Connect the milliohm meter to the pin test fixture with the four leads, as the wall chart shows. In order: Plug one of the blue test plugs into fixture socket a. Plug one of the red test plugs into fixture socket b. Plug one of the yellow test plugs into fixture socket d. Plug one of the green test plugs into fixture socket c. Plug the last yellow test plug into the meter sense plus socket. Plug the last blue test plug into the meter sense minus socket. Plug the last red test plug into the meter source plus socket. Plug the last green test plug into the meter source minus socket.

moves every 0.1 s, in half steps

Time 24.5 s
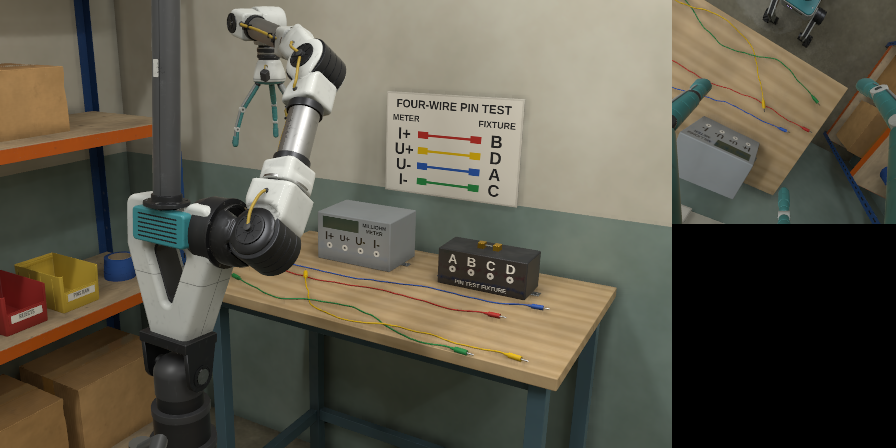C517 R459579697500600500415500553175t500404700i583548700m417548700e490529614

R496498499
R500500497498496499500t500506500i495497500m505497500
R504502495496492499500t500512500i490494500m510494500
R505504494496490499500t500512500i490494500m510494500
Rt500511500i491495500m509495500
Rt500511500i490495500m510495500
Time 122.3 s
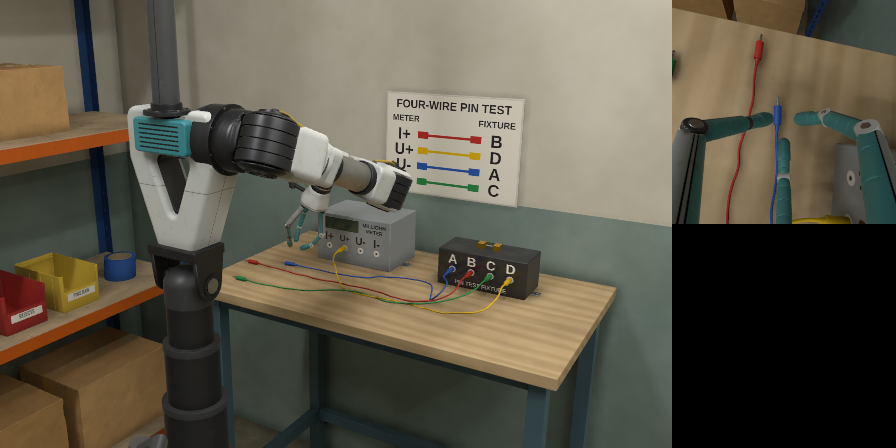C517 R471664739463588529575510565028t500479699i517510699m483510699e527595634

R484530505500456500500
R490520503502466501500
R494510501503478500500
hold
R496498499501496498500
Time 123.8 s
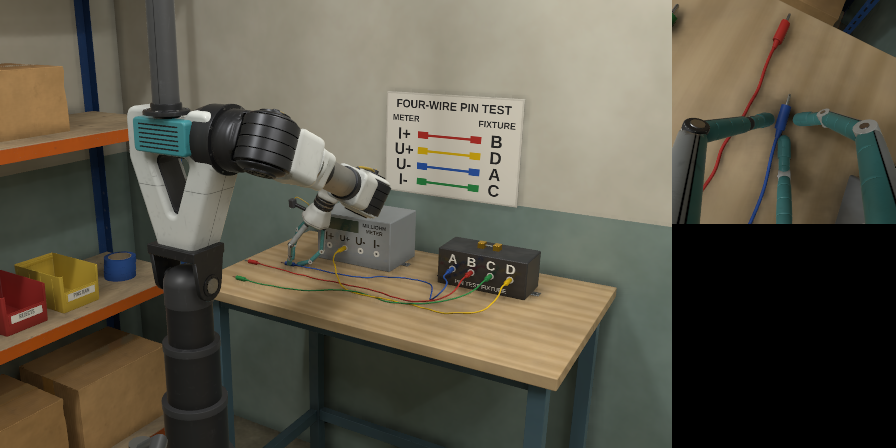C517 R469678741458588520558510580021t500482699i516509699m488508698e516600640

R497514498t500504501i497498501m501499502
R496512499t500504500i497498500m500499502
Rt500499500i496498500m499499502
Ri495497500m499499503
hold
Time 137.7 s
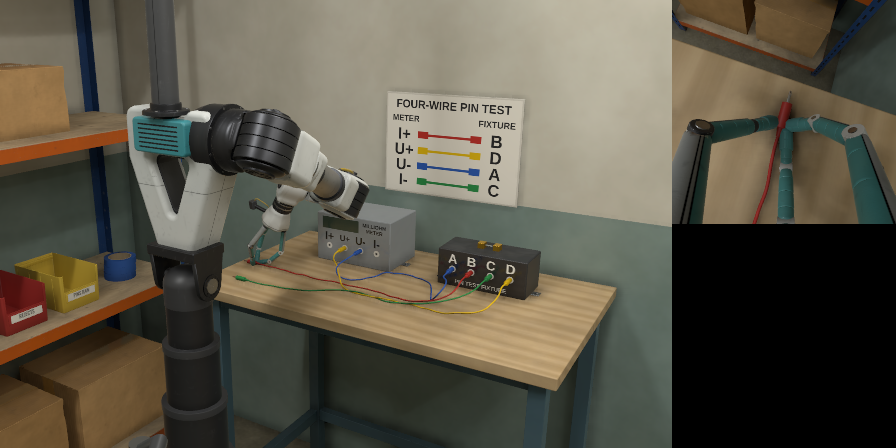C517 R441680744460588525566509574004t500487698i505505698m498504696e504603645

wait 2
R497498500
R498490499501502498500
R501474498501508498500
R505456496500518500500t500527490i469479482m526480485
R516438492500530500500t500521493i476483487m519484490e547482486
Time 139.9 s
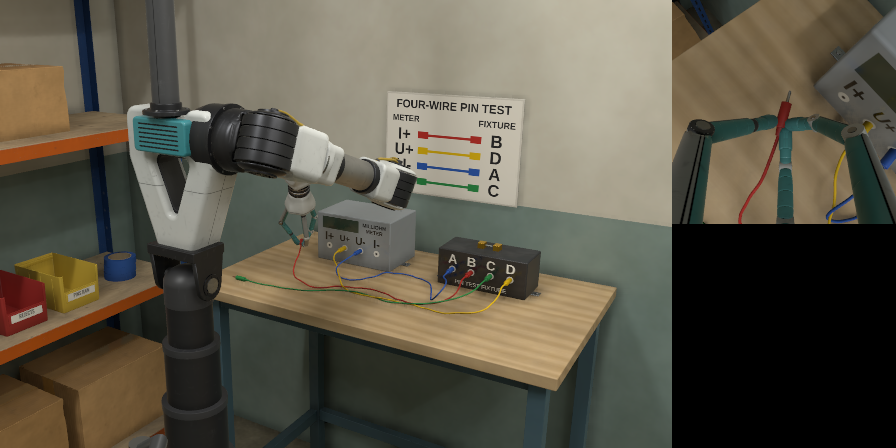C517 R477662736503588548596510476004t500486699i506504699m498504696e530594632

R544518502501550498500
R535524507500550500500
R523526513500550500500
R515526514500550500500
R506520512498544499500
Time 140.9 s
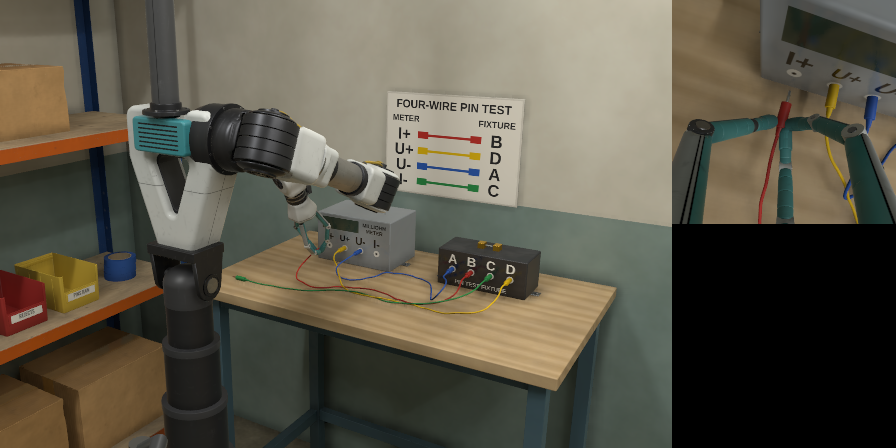C517 R487669738526588540572510431004t500485699i506504699m497504696e522597638

hold
R501498508497498500500
R508496516496496502500
R512496524
R512496524498496503500
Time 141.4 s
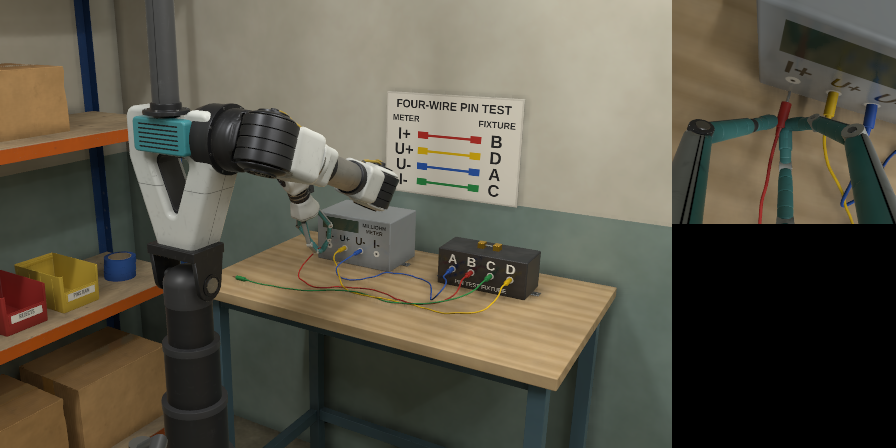C517 R489669741525589539573509432004t500485699i506504699m497504696e521596639

R511496521
R512496520
R509498517500500500500
R508498516i476483487m519482489
R507498513
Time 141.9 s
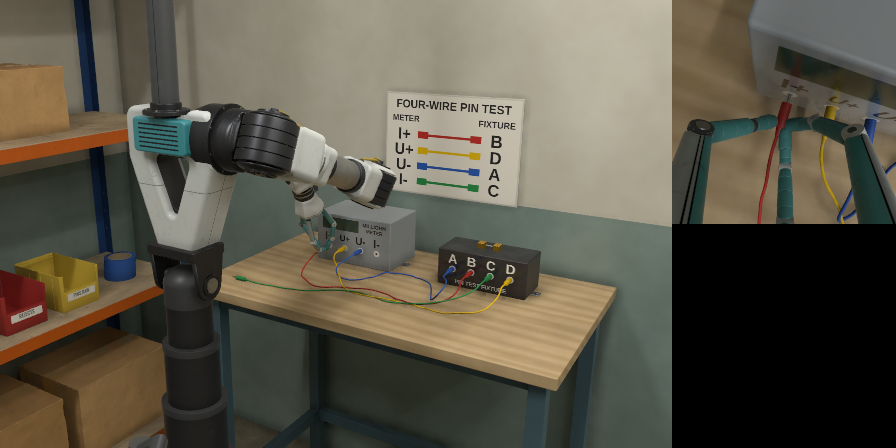C517 R491669745524589538573510432004t500485699i505504699m497503696e519595640

R509496515t500524491i475482486m521481487
R512496517t500527489i472480483m525479484
R511496516t500530488i468479481m528477482
R512496514t500531487i467478480m530476480
R513496515
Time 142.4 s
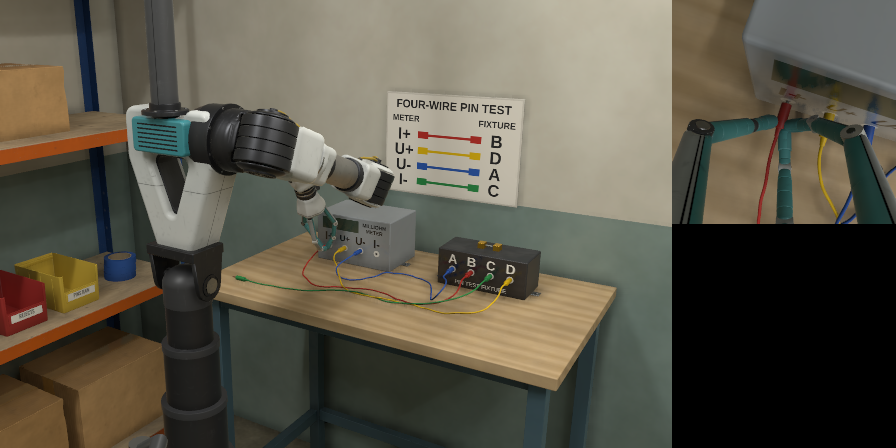C517 R492668746523589538573510433004t500486699i504504698m496503696e519594641

R514496518i469477480
R515496519
hold
hold
R505498506
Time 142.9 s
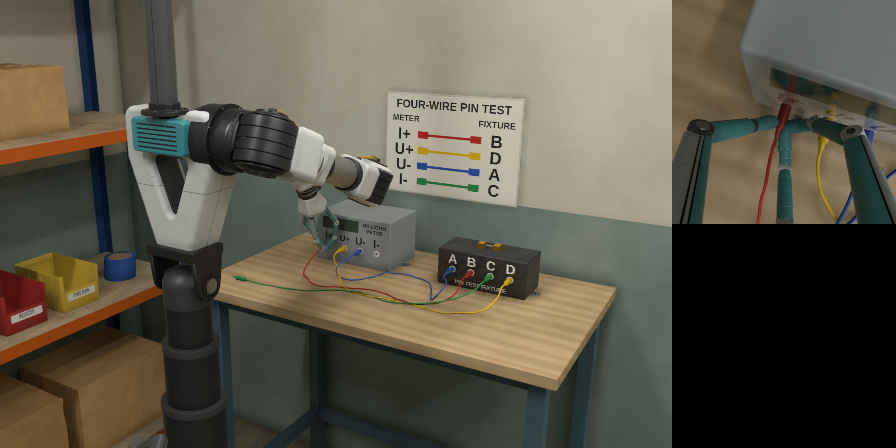C517 R492668747523589538573510433004t500486699i504504698m496504697e518594642

R500498503t500531487i466479479m532480482
R497500498e501510496
R494500495
R495500494i466477478m532479481
hold
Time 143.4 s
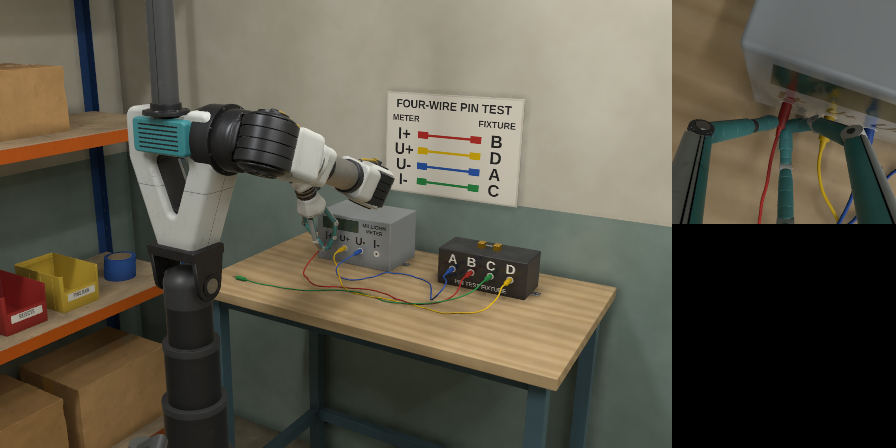C517 R492668747524589539573510432004t500486698i505505699m497504696e518595641

Rt500524491i473482484m522484488
Rt500522492i475484486m519485490
Rt500523491i472483484m521484489
Rt500527489i469481481m525482486
Rt500514495i484490492m513491494
R496498499t500500501i500500501m500500501
R497498500t500499500i501500500m499500500
R497496500t500499500i501500500m498500500
Rt500499499i501500499m498500499
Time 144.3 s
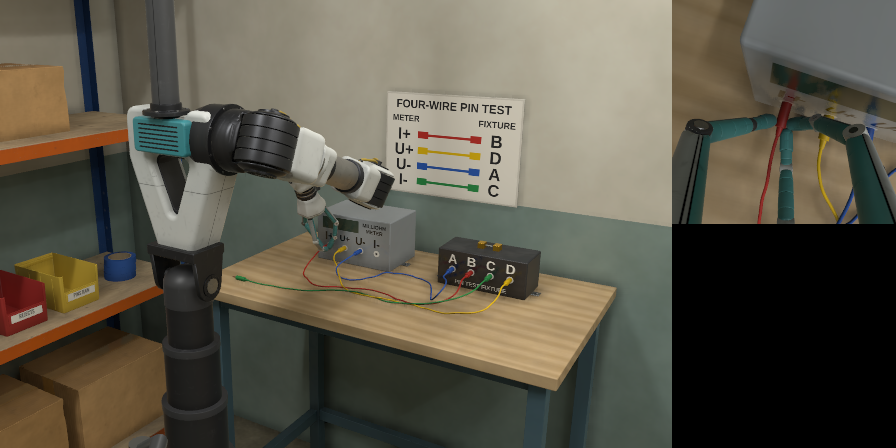C517 R492668747524589539573510432009t500483699i507506700m496506697e518595641

Rt500498499i502501499m497501499
Rt500493500i510505500m489504501
Rm487505502
Rt500498501m491503503
Rt500502501i502500500
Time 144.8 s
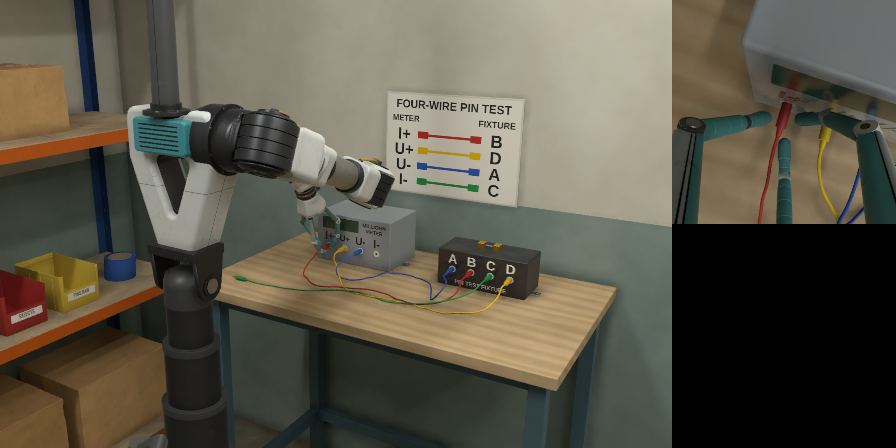C517 R492668747524589539573510432029t500478699i517511700m483511699e518595641

R498496499
R497490498
R495482494
R491470488500492500500
R488458480500484500500
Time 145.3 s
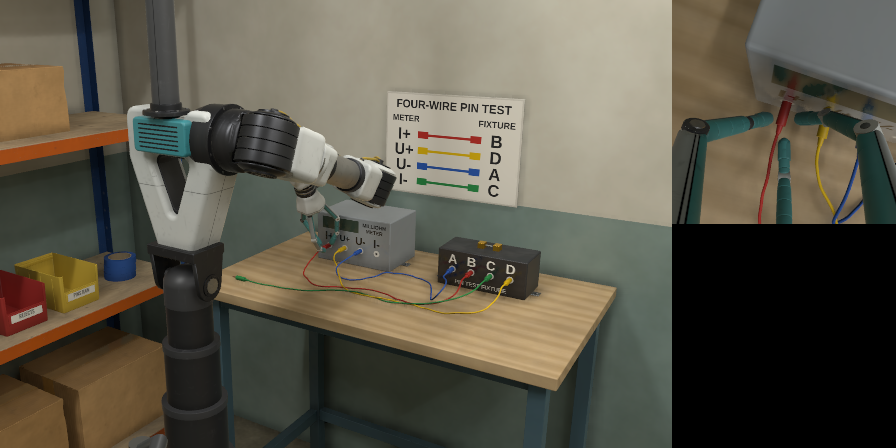C517 R491666746523589539574510434028t500479700i517510699m483510700e519594641

R481448472500470500500
R473446463500460500500
R459454455500454500500
R445468450500450500500
R437480448500450500500
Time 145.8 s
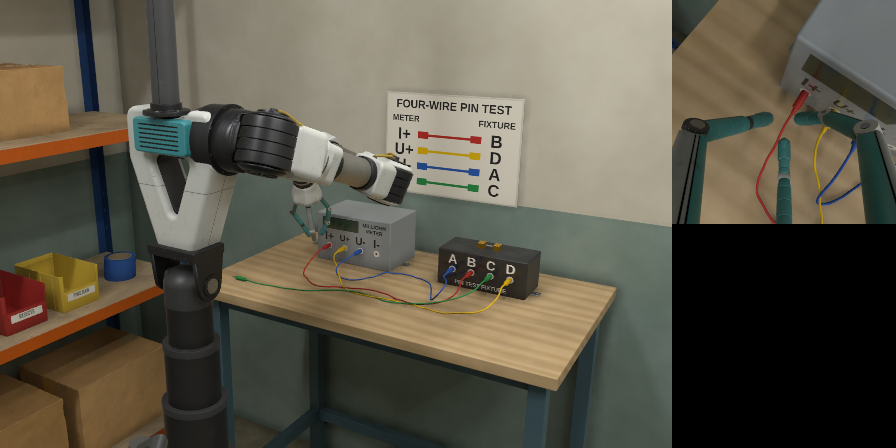C517 R484657738511589545590510458028t500479700i517510699m483510700e528592635

R431490449500450500500
R427496451500450500500
R427498451500450500500
R426498452499450502500
R427498453499450502500
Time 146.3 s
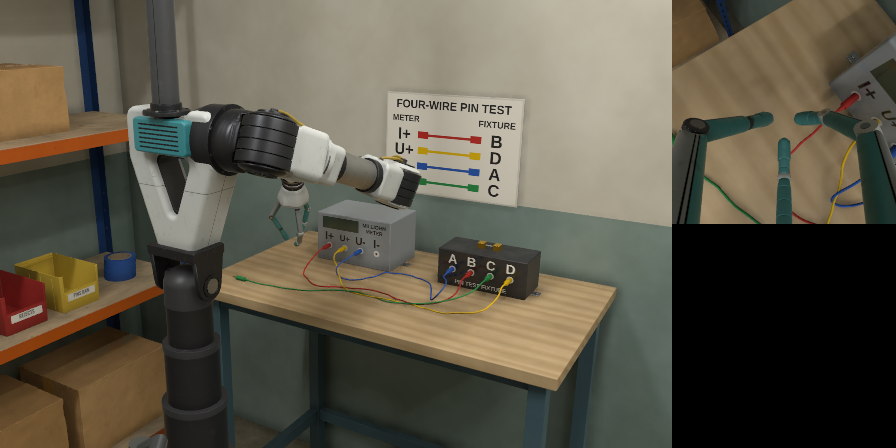C517 R468656728495589546599510492028t500479700i517510699m483510700e533592630

R426500455500450500500
R426500455500450500500
R426502455500450500500
R428506456500450500500
R428518456500450500500
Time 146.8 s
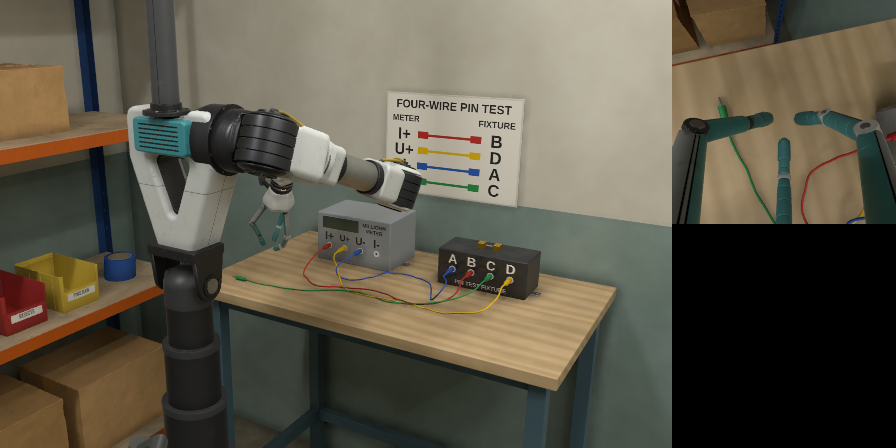C517 R453657719480589542596509527028t500479700i517510699m483510700e533594629

R428528456499450502500
R428538456499450502500
R431544459502450501500
R440544466502450501500
R452540473502450501500
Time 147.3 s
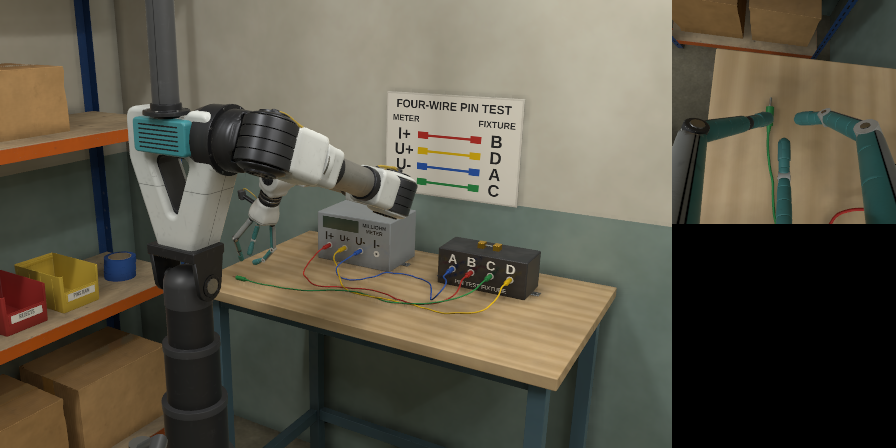C517 R439665711466588532581510558028t500479700i517510699m483510700e531598629

R469530484500458500500
R482522491500466500500
R491510498500480500500
R496504499
hold
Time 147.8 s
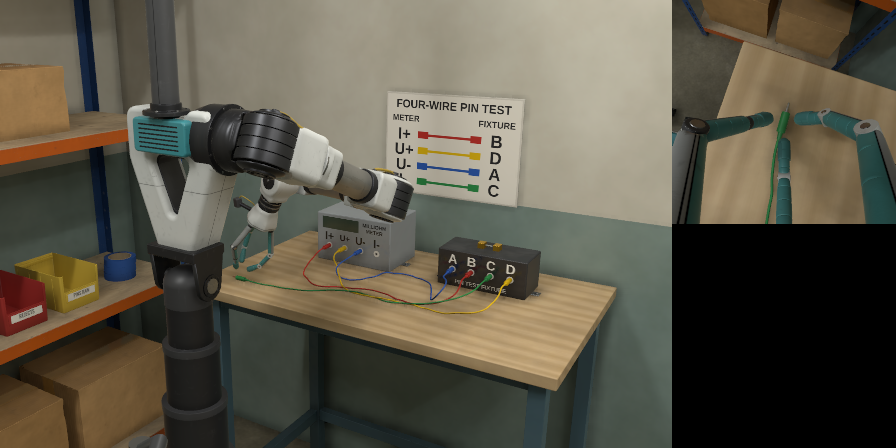C517 R435669709460588525568510572028t500479700i517510699m483510700e529600630

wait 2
R498498499500500500500
R498500499
R499512502
R500528503
R502540504
R504544505
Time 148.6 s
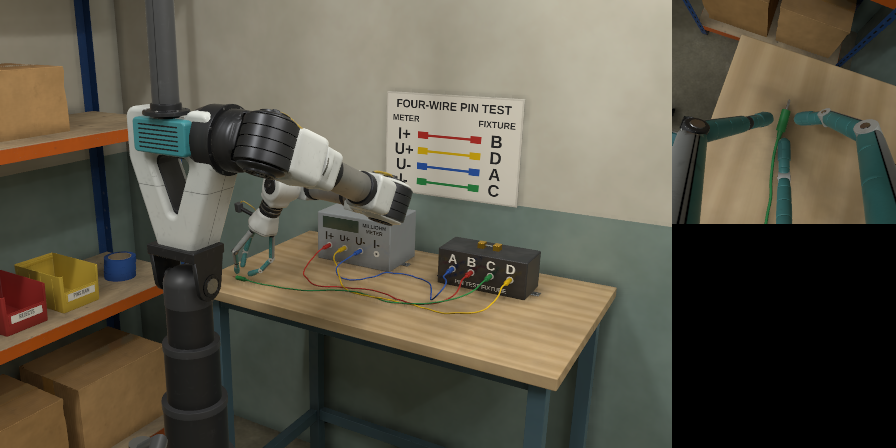C517 R436673709460588525568510573028t500479700i517510699m483510700e528602629

R502542504500498500500
R500536503t500504500i498499500m503498500
R497526500t500506500i496497500m504497500
R498518499t500506499m503498500
R496514499t500506500i496498500m501498501
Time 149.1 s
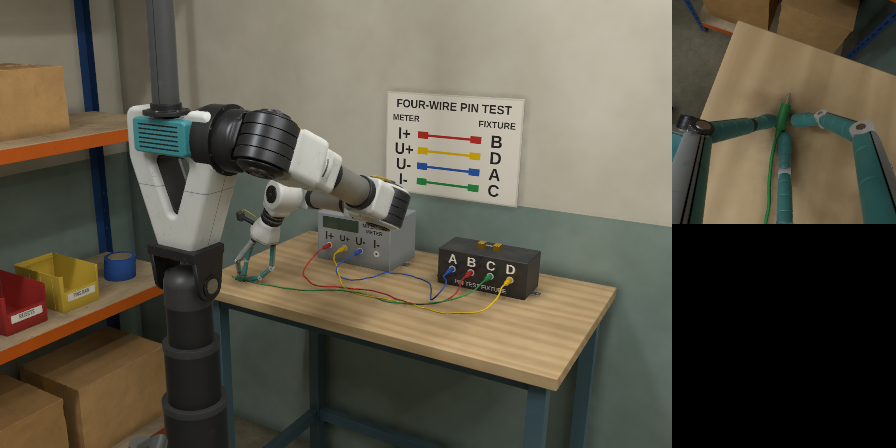C517 R437679710460588525567510573015t500485700i514508699m491506697e527605628

R496512499t500501500i496498500m500499502
Ri496498500
Ri496498500m499499502
Ri496498500m494501503
Ri496497500
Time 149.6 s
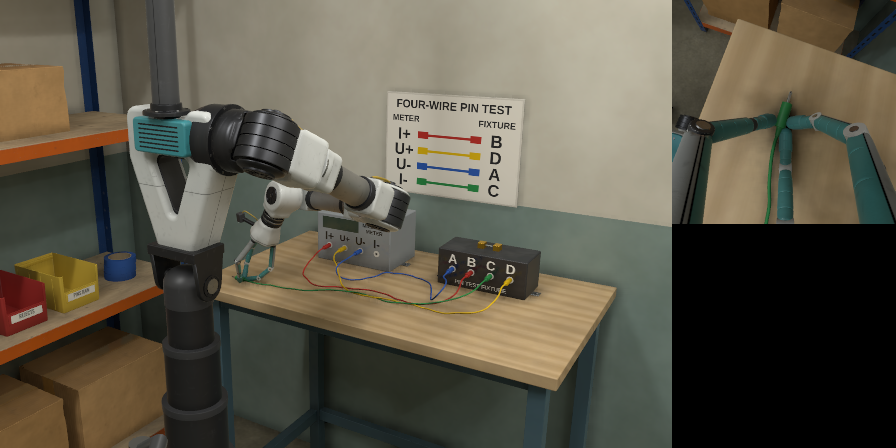C517 R437679710460588525567510573009t500484700i509505700m495505697e527605628

Rt500507498i494496498m500498501
Rt500519493i480488490m515489493
Rt500529487i468481481m528482485
Rt500532486i464478478m532479481
Ri466478479
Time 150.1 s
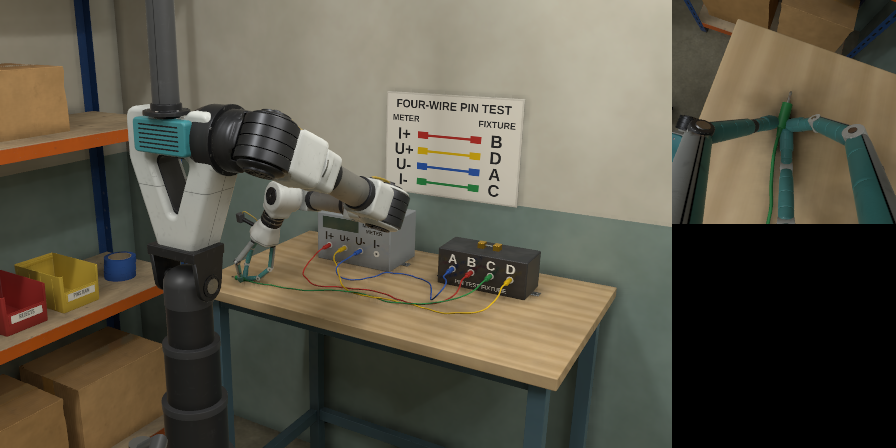C517 R436680710460588525567510573004t500487698i506505699m498505696e527605628

R497504500t500530487m530478481
hold
hold
R497498500
R498490499501502498500
R506474499501508498500
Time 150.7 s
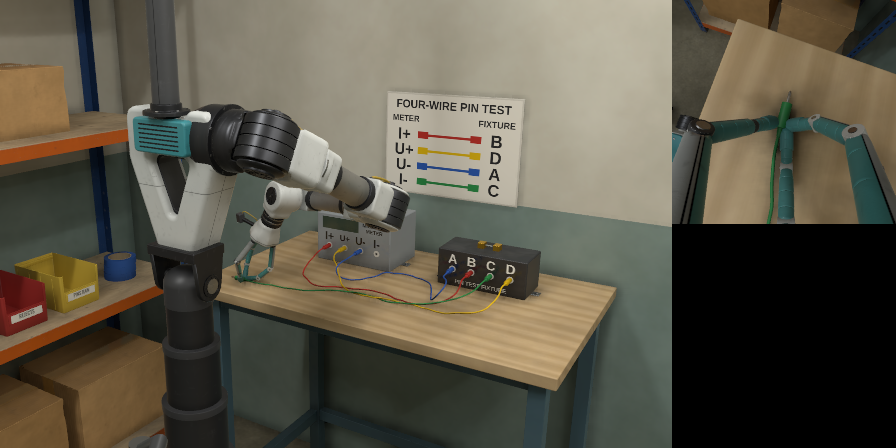C517 R436679710460588525568510573004t500487698i506505699m498505696e527605628

R514456498501518498500t500526489i469479481m525480485
R534438499500530500500t500520493i476483487m518484490e534478483
R552430498500540500500m519483490
R577430499500548500500
R596436501500550500500
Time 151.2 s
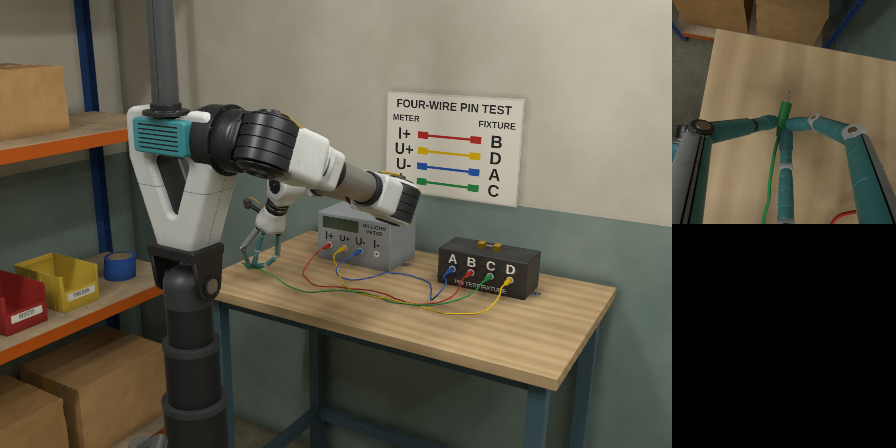C517 R445668710466588533581510557005t500486699i506504699m498504697e533600625

R610452499500550500500
R616466501500550500500
R617480500500550500500
R617490503500552500500
R616496501500552500500
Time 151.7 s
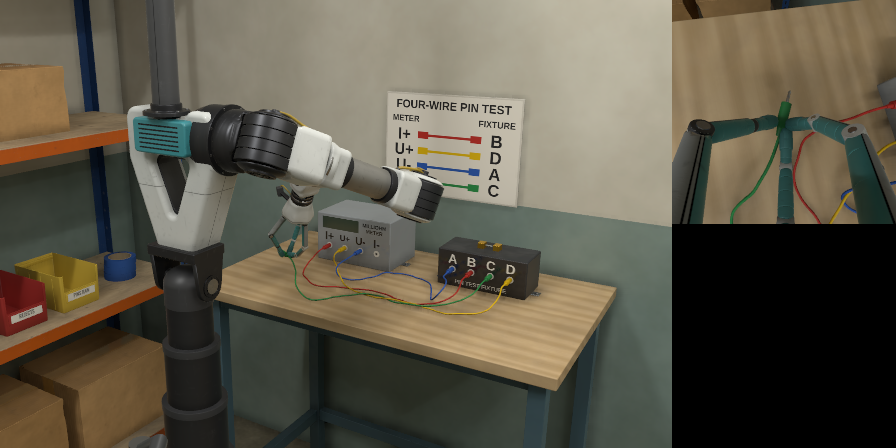C517 R469662711479588543596510525005t500486699i506504699m498504697e544596614

R617500503500552497500
R617498503500550497500
R616498504501550498500
R616498504501550498500
R618500505501552498500
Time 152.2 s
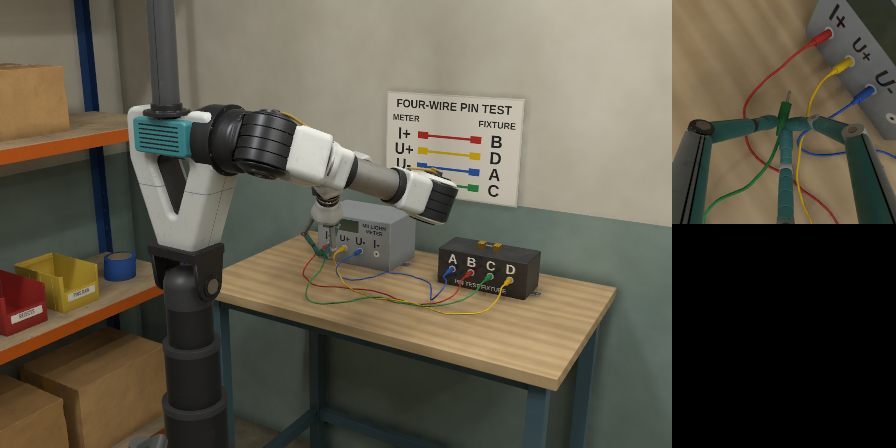C517 R495662712496588548599510490005t500486699i506504699m498504697e549594605

R611504508500552500500m519483488
R604510510500552500500
R587518515501550498500
R569524518501550498500
R545526520501550498500
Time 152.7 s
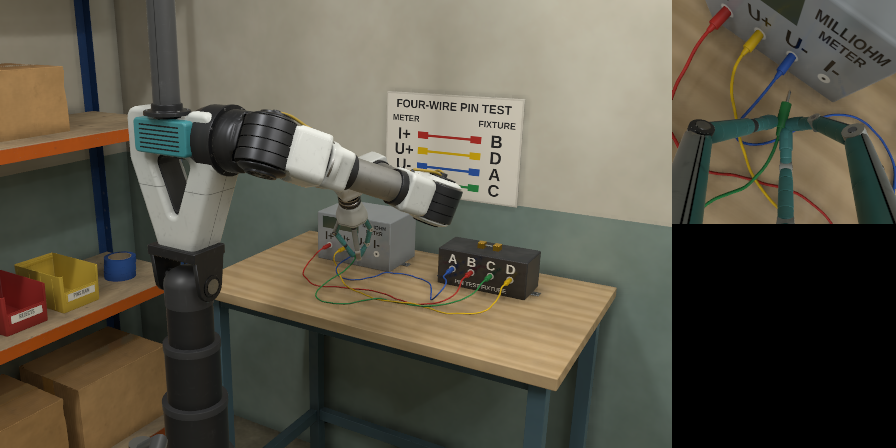C517 R517665714513588546589510455005t500486699i506504699m498504696e550595603

R525524520501550498500
R509518515501544498500i476483486m518482489
R501512511501534498500
R499504504501522498500
hold
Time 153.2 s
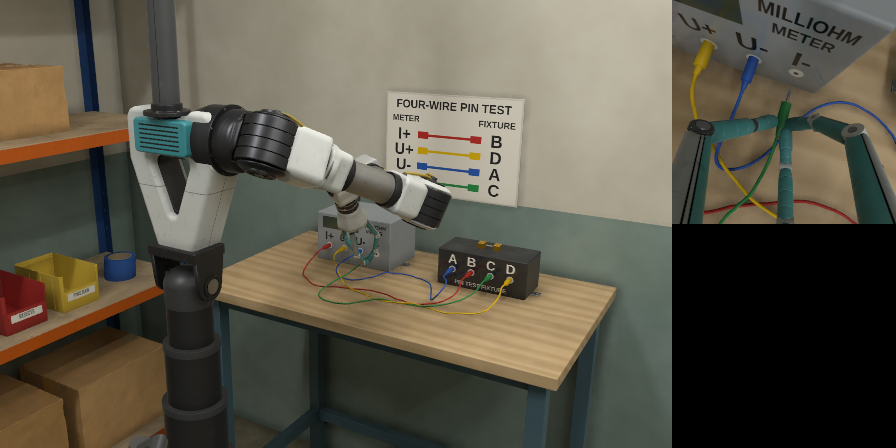C517 R521669717526588541573510432005t500486699i506504699m498504696e546598609

hold
hold
R497498500
hold
R499498504497498500500
R504496511496498502500
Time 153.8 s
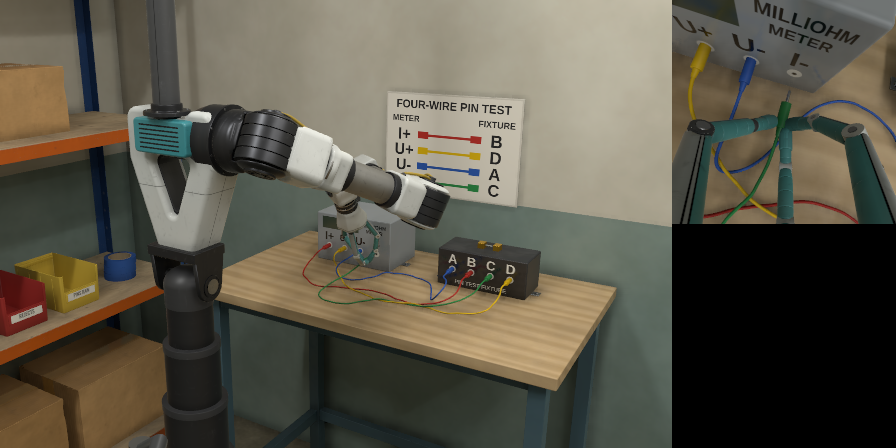C517 R522669717526588540572510431005t500486699i506504699m498504696e545598610

R510494520495498504500
R514494524
R513494525496498502500
R511496521
R509496517
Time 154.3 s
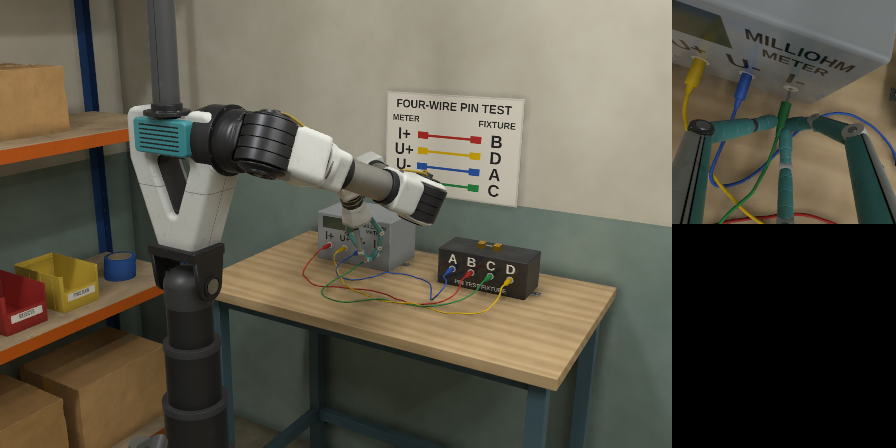C517 R524668722524589538572509432005t500486699i506504699m498504696e544597613

R508498516
R506496515
R509496515
R511496516t500525491i474481485m522479486
R512496517t500528489i471478482m526477483
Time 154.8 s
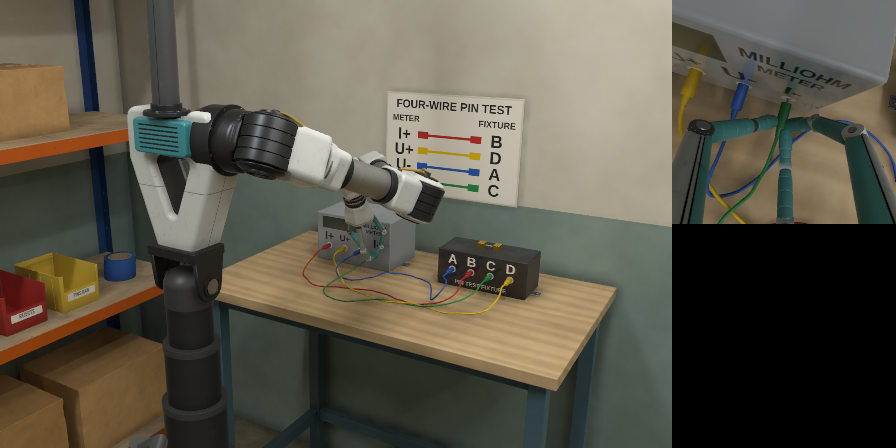C517 R526669724524590537573509432004t500486699i505504698m497504696e543596615

R511496516t500530487i467477479m529475480
R512494517i468477479
R512496517
R514496518i470476480
R511496516
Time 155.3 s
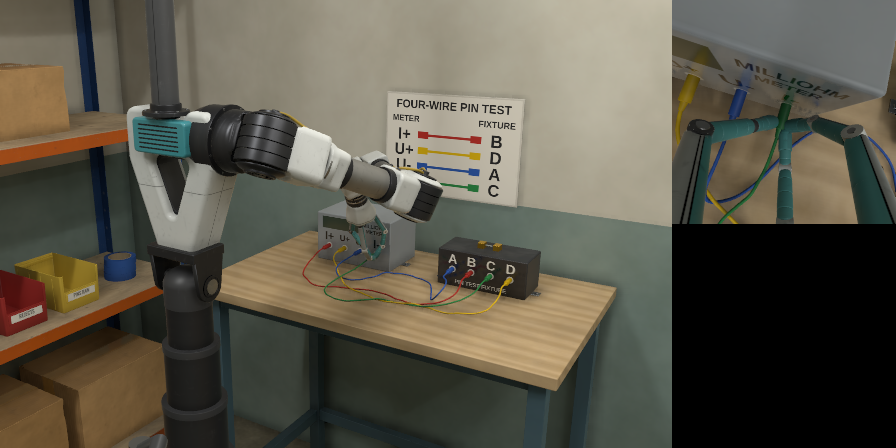C517 R527668726524590537573509432004t500486698i504504698m496504696e542596616

hold
R507496511
R502498504
R498498499t500531487i467479479m532480482
R495498496
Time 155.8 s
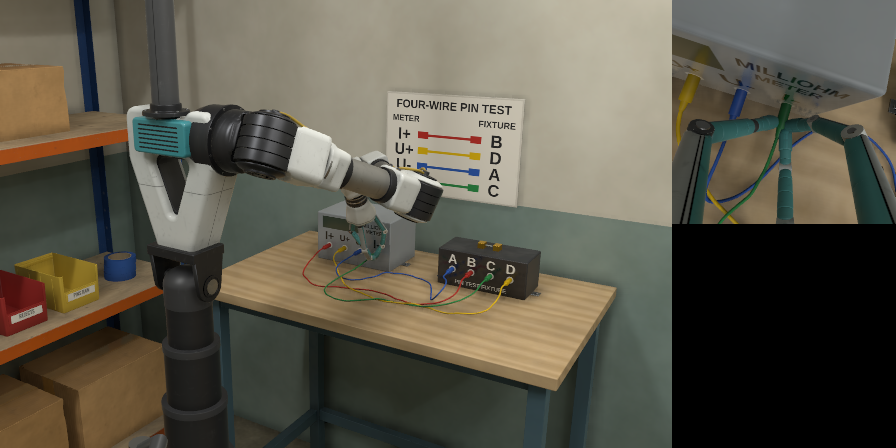C517 R527668726524590538573509432004t500487698i504505698m497504696e543596616

R494498495
R495498494
Rt500527489i469480481m526481485
Rt500521492i475484486m519485490
R495498496t500523491i474483485m521484489
Rt500526489i470481482m524482486
Rt500521492i475485486m520486489
R497498498t500507498i491495496m507495497
R498498499t500499500i501500500m499500500
Rt500499500i501500500m499500500
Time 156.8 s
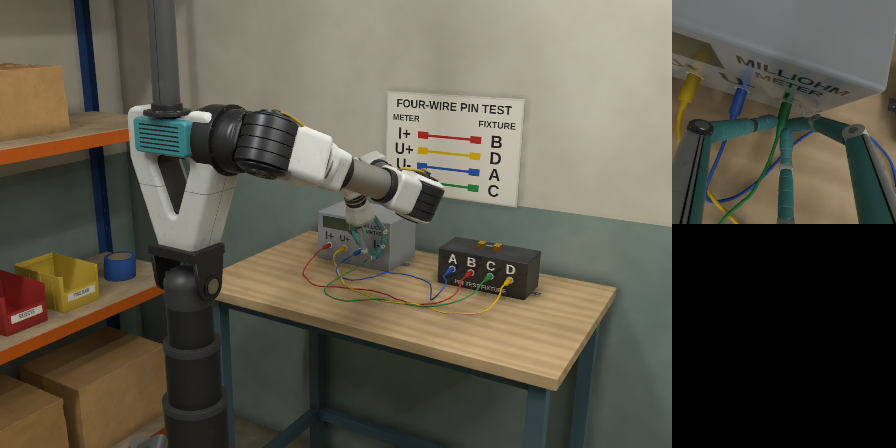C517 R527668725524589538572509432008t500484699i507505699m496505697e543596615

R497496500t500499500i501501500m498501500
Rt500499500i501501500m498501500
Rt500495500i506503500m492504501
Rt500493500i509504500m488504502
Rt500496500
Rt500500501i505502500
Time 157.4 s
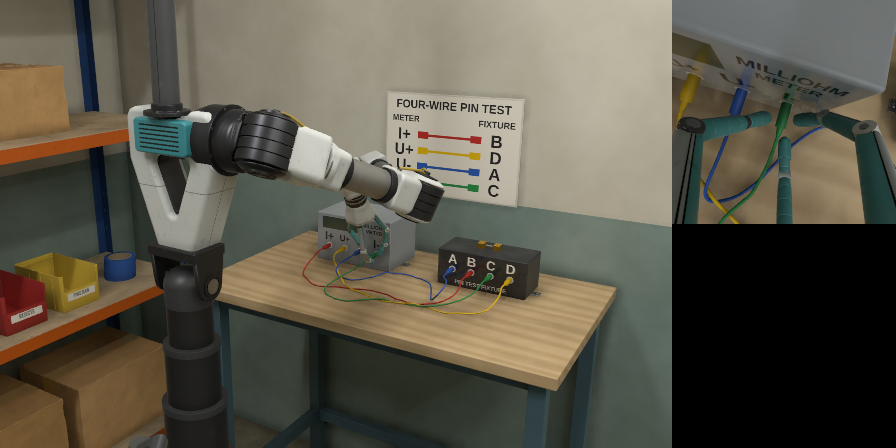C517 R527668725524589538572509432027t500477699i516510699m484510699e543596616

Rt500503500m498501501
R497494498t500502500m499500501
R495492496
R493486492t500494500i506503500m494503500
R490480487t500488500i510506500m489506500
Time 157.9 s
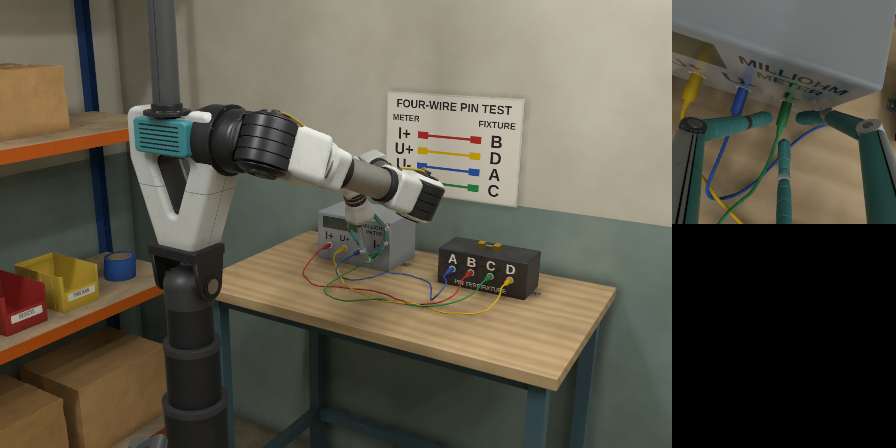C517 R526667725524589538573509432035t500476699i521512699m479512699e543596615

R489476481t500488500i511506500m489506500
R486472479m493504500
R486470479
R485470481
R486470479
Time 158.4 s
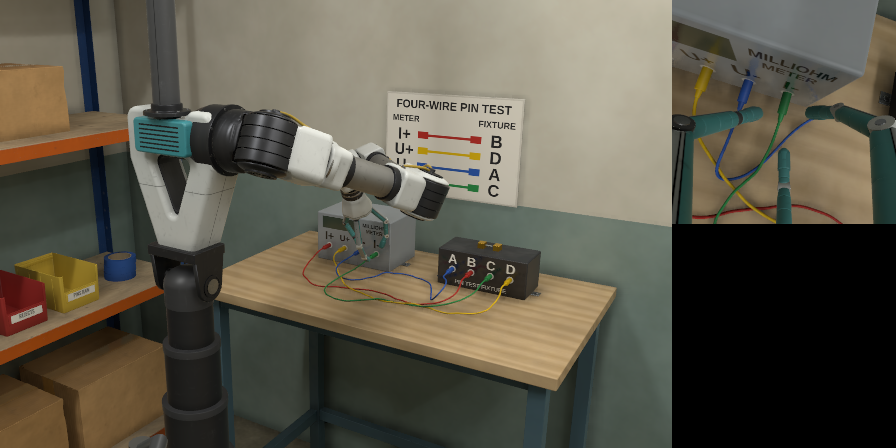C517 R524662721524589538573509432056t500466699i530517699m470517700e545594613

R486470479
R486474482
R490478487
R491486493
hold
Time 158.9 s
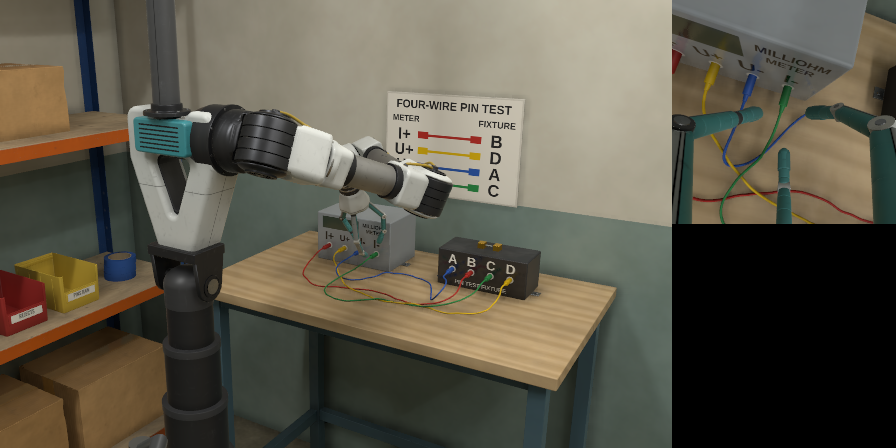C517 R522658718524589538573509432056t500466699i530517699m470517700e547592612

hold
hold
R497492498t500502500i498499500m502499500
R495486496t500500501i499500500m501500500
R491472488t500499500
R486462482t500499500m499500500
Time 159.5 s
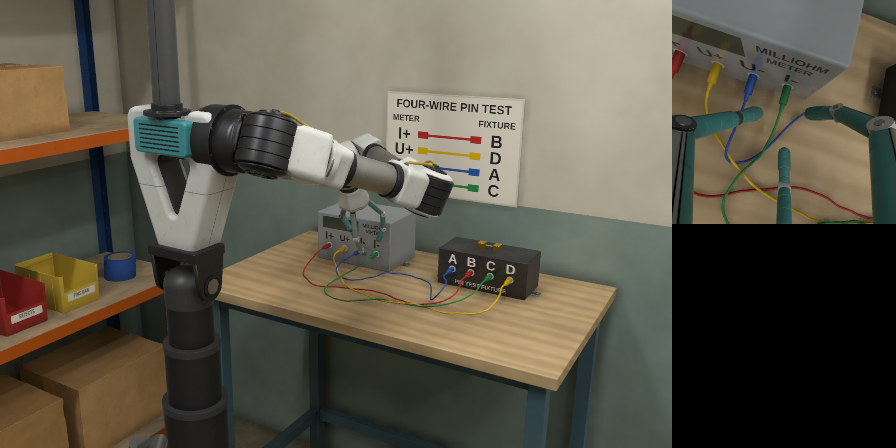C517 R522655717524589538572509432054t500466700i529517699m471517700e547591612

R482446474
R479436466i501500500
R474426462
R470424457
R469424455
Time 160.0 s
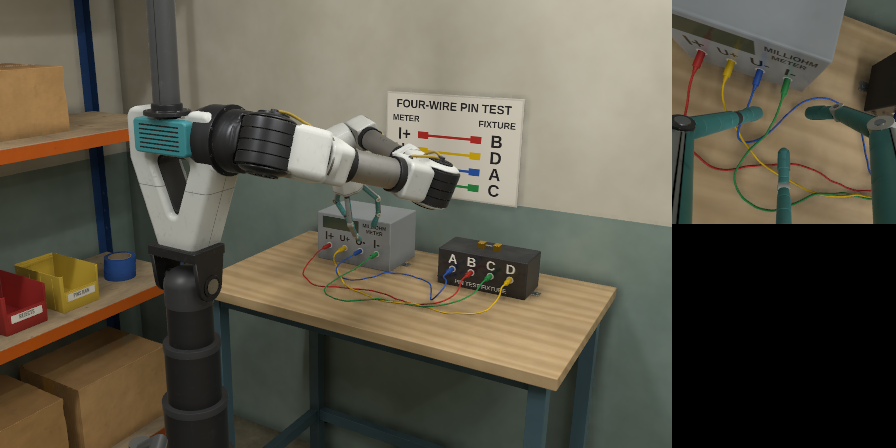C517 R517642710524589538573509432055t500466700i529517699m470517700e550587610

R470426457
R474432462
R477444467
R483458476
R488472483
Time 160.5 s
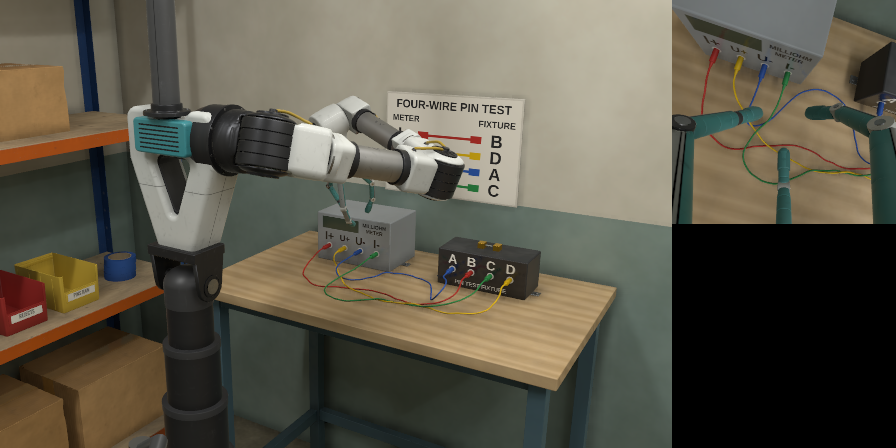C517 R513631703524589538573509432055t500466700i529517699m470517700e552581609

R492482491
hold
hold
R496498499
hold
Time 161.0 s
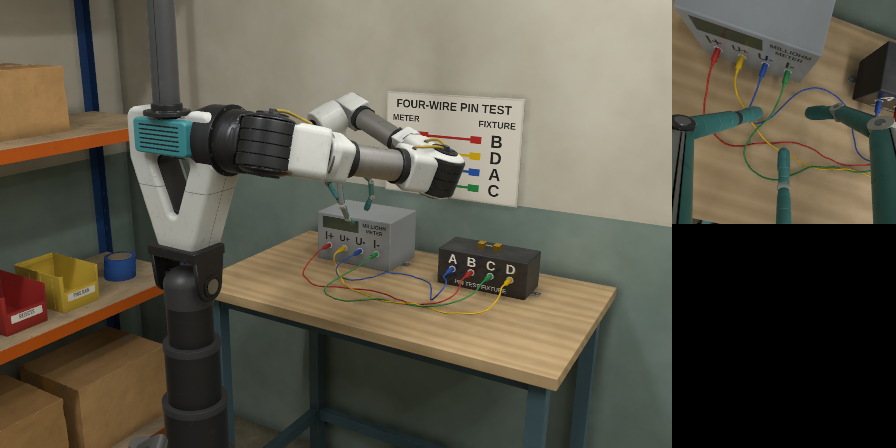C517 R513629702524589538572509432055t500466700i530517699m470517700e552581609

hold
hold
hold
hold
hold
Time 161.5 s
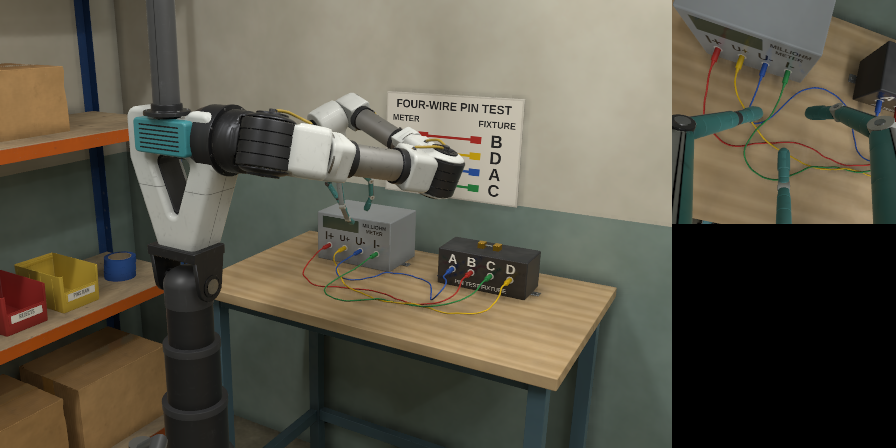C517 R513629702524589538572509432055t500466700i530517699m470517700e552581609

done
